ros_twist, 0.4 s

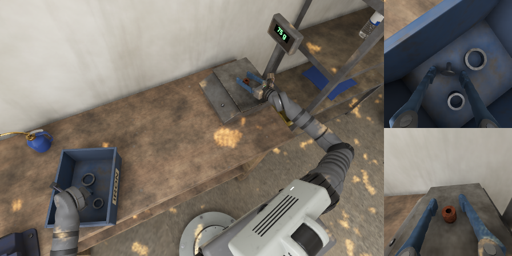R 650 -493 134, 96 5 -26, 5 -100 0, 58. L 530 475 26, 32 10 -94, 29 -96 -1, 64. Camera 124 194 1057, 39 -27 -88, -53 -85 3

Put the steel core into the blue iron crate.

right_twist: {linear: {x: -0.072, y: -0.006, z: 0.067}, angular: {x: 0.00, y: 0.00, z: 0.00}}
right_gripper: {position: 0.058}
left_twist: {linear: {x: -0.012, y: -0.004, z: 0.087}, angular: {x: 0.00, y: 0.00, z: 0.00}}
left_gripper: {position: 0.064}
